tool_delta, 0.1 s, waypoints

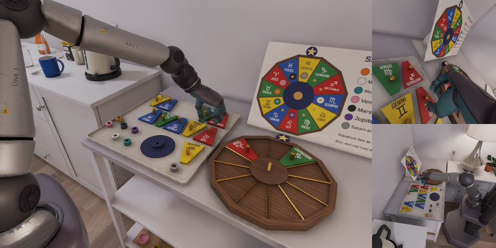R 69 393 624, 0 100 -1, 100 0 -3, 26, tips 15 26 124, 24 67 126, 7 67 126, -10 40 66, -21 39 59. Base. Camera 462, -1 55 84, 100 3 0

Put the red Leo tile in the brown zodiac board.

R500500527500500499486t500506500i500491500m500491500r500501499l501500500 B500500500
